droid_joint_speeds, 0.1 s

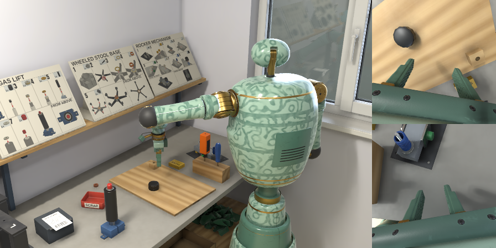R joints 1 8 -27 124 46 -104 20, 364 -63 94, 35 36 -86, 71 -71 0, 40. L joints 59 86 -83 116 95 -76 -52, 333 438 124, 2 1 -100, 96 -27 2, 78. Torso joints 368. Base. Camera -1556 1062 1164, 85 -35 -39, -38 -93 0

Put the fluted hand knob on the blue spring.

[0.00, 0.00, 0.00, 0.00, 0.00, 0.00, 0.00, 0.63, -0.33, 0.38, -0.25, 0.01, -0.36, 0.76, -0.47, 0.29, 0.000, 0.000, 0.000, 0.00]
